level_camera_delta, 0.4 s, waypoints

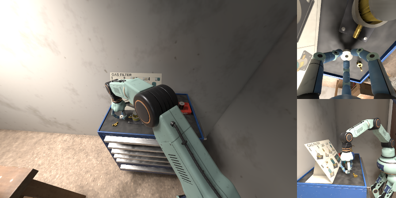R -194 558 464, -1 100 0, -21 0 -98, 26, tips 0 -20 146, 18 10 146, -19 11 146. Base. Camera 589, 0 65 76, 100 0 0

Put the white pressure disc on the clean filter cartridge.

R536405497500500500485t500508497i489494495m510494496 B500500500
